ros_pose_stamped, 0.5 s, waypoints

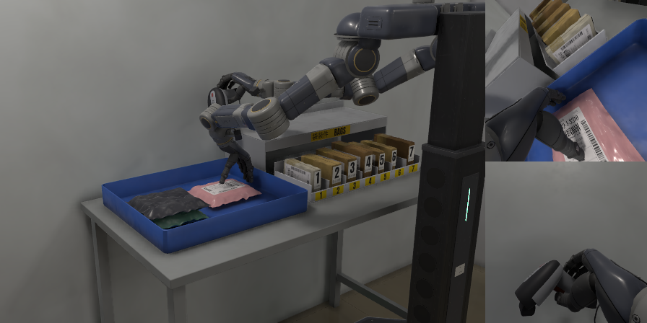R 605 307 1112, 74 32 -59, 59 12 80, 37, tips 15 17 124, 21 69 125, 4 70 125, -13 69 122, -28 67 109. L 436 374 855, -1 17 -99, -3 99 17, 96, tips 15 12 123, 21 -106 124, 4 -106 126, -13 -107 122, -28 -104 102. Base. Camera -968 1355 1461, 77 -56 -30, -58 -81 -1
right_pose: {position: {x: 0.6052, y: 0.3074, z: 1.1115}, orientation: {x: 0.535, y: 0.714, z: 0.394, w: 0.222}}
right_gripper: {position: 0.0374}
right_thumb: {thumb_x: 0.0145, thumb_y: 0.0172, thumb_z: 0.1243}
right_index: {index_x: 0.0211, index_y: 0.0693, index_z: 0.1252}
right_middle: {middle_x: 0.0036, middle_y: 0.0698, middle_z: 0.1252}
right_ring: {ring_x: -0.0130, ring_y: 0.0691, ring_z: 0.1218}
right_little: {little_x: -0.0276, little_y: 0.0671, little_z: 0.1094}
left_pose: {position: {x: 0.4362, y: 0.3737, z: 0.8550}, orientation: {x: 0.017, y: -0.996, z: -0.085, w: 0.004}}
left_gripper: {position: 0.0960}
left_thumb: {thumb_x: 0.0152, thumb_y: 0.0120, thumb_z: 0.1230}
left_index: {index_x: 0.0214, index_y: -0.1057, index_z: 0.1240}
left_middle: {middle_x: 0.0041, middle_y: -0.1061, middle_z: 0.1257}
left_ring: {ring_x: -0.0127, ring_y: -0.1068, ring_z: 0.1219}
left_little: {little_x: -0.0283, little_y: -0.1042, little_z: 0.1021}
base: {forward: 0.0000, left: 0.0000, turn_left: 0.000}

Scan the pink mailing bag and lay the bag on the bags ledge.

right_pose: {position: {x: 0.6050, y: 0.3072, z: 1.1122}, orientation: {x: 0.535, y: 0.714, z: 0.394, w: 0.221}}
right_gripper: {position: 0.0228}
right_thumb: {thumb_x: 0.0149, thumb_y: 0.0462, thumb_z: 0.1173}
right_index: {index_x: 0.0204, index_y: 0.0552, index_z: 0.1212}
right_middle: {middle_x: 0.0040, middle_y: 0.0620, middle_z: 0.1227}
right_ring: {ring_x: -0.0123, ring_y: 0.0632, ring_z: 0.1199}
right_little: {little_x: -0.0276, little_y: 0.0670, little_z: 0.1094}
left_pose: {position: {x: 0.4376, y: 0.3743, z: 0.8270}, orientation: {x: 0.021, y: -0.996, z: -0.088, w: 0.002}}
left_gripper: {position: 0.0872}
left_thumb: {thumb_x: 0.0152, thumb_y: 0.0030, thumb_z: 0.1240}
left_index: {index_x: 0.0213, index_y: -0.0962, index_z: 0.1252}
left_middle: {middle_x: 0.0041, middle_y: -0.1021, middle_z: 0.1248}
left_ring: {ring_x: -0.0127, ring_y: -0.1023, ring_z: 0.1219}
left_little: {little_x: -0.0282, little_y: -0.1012, little_z: 0.1041}
base: {forward: 0.0000, left: -0.0001, turn_left: 0.000}
